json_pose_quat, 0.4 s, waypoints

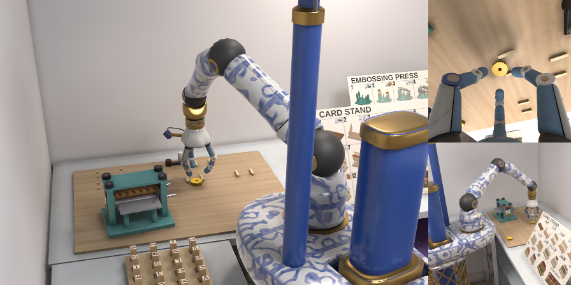R 598 53 67, 0 0 -100, 37 -93 0, 49, tips 0 -32 147, 28 16 146, -28 16 146. Base. Camera -883 790 935, 80 -43 -43, -48 -88 -1
{"arm": {"position": [0.598, 0.053, 0.067], "rotation": [0.001, -0.982, -0.190, 0.001], "gripper": 0.049, "thumb": [0.000, -0.032, 0.147], "index": [0.028, 0.016, 0.146], "middle": [-0.028, 0.016, 0.146]}, "base": [0.000, 0.000, 0.000]}

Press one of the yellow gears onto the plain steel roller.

{"arm": {"position": [0.599, 0.054, 0.027], "index": [0.028, 0.017, 0.146]}}
